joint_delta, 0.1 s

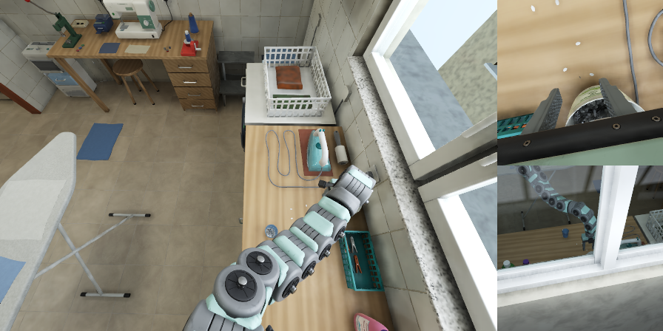R joints -12 15 18 12 24 -33 47, 681 -134 101, -1 0 -100, 86 51 -1, 60. Torso joints 514. Base. Camera 274 34 962, 39 24 -89, 53 -85 0

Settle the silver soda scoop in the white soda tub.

R508500494499491502498500 T478 B500500500
